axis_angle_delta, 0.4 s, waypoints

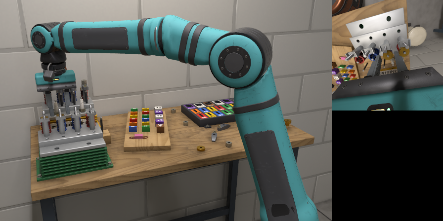R 669 425 169, 0 0 -100, 15 99 0, 36. Base. Camera -335 613 531, 82 -46 -35, -49 -87 0

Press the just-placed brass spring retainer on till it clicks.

position: 0.1 0.0 0.0; gripper: 1.3
base: 0.0 0.0 0.0
